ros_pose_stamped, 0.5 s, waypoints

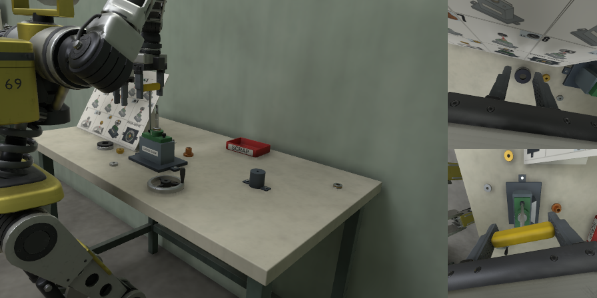R 361 46 220, 0 0 -100, 97 23 0, 83. L 390 260 159, 0 0 -100, 0 -100 0, 38. Base. Camera -297 -838 388, 72 62 -30, 66 -74 6
right_pose: {position: {x: 0.3607, y: 0.0456, z: 0.2204}, orientation: {x: -0.620, y: -0.785, z: -0.002, w: 0.000}}
right_gripper: {position: 0.0833}
left_pose: {position: {x: 0.3898, y: 0.2596, z: 0.1589}, orientation: {x: -1.000, y: -0.002, z: -0.001, w: 0.000}}
left_gripper: {position: 0.0377}
base: {forward: 0.0000, left: 0.0000, turn_left: 0.000}

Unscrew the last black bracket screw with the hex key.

right_pose: {position: {x: 0.3604, y: 0.0459, z: 0.2174}, orientation: {x: -0.361, y: -0.933, z: -0.001, w: -0.001}}
right_gripper: {position: 0.0731}
left_pose: {position: {x: 0.3901, y: 0.2597, z: 0.1585}, orientation: {x: -1.000, y: -0.002, z: -0.001, w: 0.000}}
